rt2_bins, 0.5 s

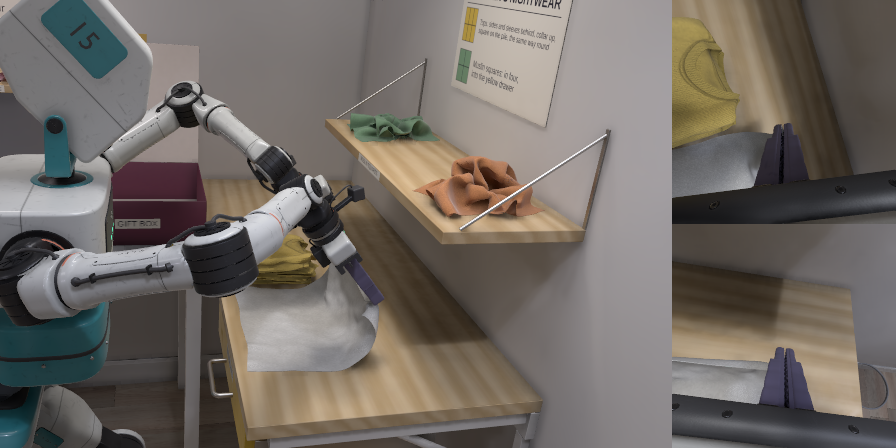R 628 -128 933, 62 1 -78, 0 -100 -1, 2. L 618 140 929, 62 21 -76, 79 -16 60, 2. Base. Camera 218 -1171 1504, 27 89 -36, 96 -26 9

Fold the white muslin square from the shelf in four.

0 75 131 145 129 131 128 247 78 132 145 125 131 128 246 128 128 128
